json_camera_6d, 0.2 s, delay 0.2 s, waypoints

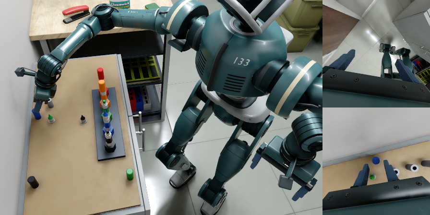R -472 -11 1095, -47 62 63, -19 -76 62, 40. L 288 182 727, -4 64 77, -71 -56 42, 110. Base. Camera 939, 4 -64 -77
{"right": {"position": [-0.472, -0.011, 1.095], "rotation": [-0.864, -0.173, -0.472, -0.185, -0.764, 0.619], "gripper": 0.040}, "left": {"position": [0.288, 0.182, 0.727], "rotation": [-0.700, 0.530, -0.479, -0.713, -0.558, 0.425], "gripper": 0.110}, "base": [0.000, 0.000, 0.000]}

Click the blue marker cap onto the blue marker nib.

{"right": {"position": [-0.490, 0.016, 1.123], "rotation": [-0.864, -0.176, -0.471, -0.183, -0.763, 0.620], "gripper": 0.040}, "left": {"position": [0.288, 0.182, 0.727], "rotation": [-0.700, 0.530, -0.479, -0.713, -0.558, 0.425], "gripper": 0.110}, "base": [0.000, 0.000, 0.000]}
